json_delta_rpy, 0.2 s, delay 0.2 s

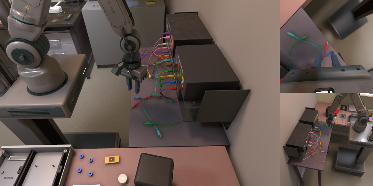R 419 4 915, -2 -4 -100, -84 53 0, 29. Base. Camera 476 -540 1427, -4 71 -70, 100 1 -4

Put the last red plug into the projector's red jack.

{"arm": {"position": {"x": 0.0, "y": -0.5, "z": -17.6}, "rotation": {"roll": 0.0, "pitch": 0.0, "yaw": -1.0}}}
